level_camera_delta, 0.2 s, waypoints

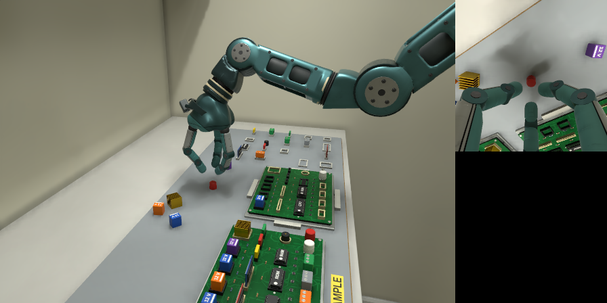R -35 319 690, 0 100 0, 97 0 25, 24, tips 0 -22 152, 17 10 152, -17 10 152. Base. Camera 388, 0 38 92, 100 0 0

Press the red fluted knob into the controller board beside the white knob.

R500536500499500500502t500500500i502501501m498501501 B500500500
